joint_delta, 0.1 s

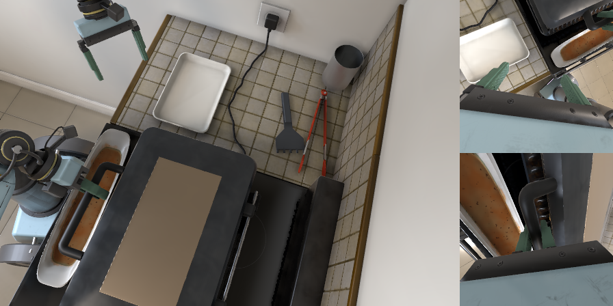R joints 31 37 -66 126 2 -98 -8, 405 -164 84, 63 -17 -76, 73 -20 65, 18. L joints 105 49 -125 122 71 -35 27, 425 130 171, 30 -43 -85, -81 -59 1, 106. Torso joints 451. Camera 646 -389 883, 6 40 -92, 100 4 8

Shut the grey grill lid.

R493497497492496505508524 L500499500498502501498500
